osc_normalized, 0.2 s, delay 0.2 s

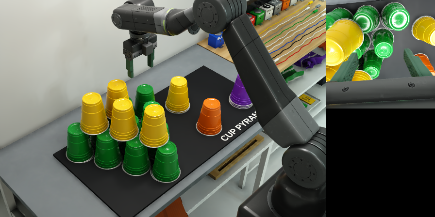R 719 -23 269, 0 0 -100, 0 -100 0, 81. Base. Camera -198 806 1143, 53 -55 -65, -70 -71 2

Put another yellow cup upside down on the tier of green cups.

[-0.024, -0.237, -0.140, 0.000, 0.000, 0.000, -0.47, 0.000, 0.000, 0.000]
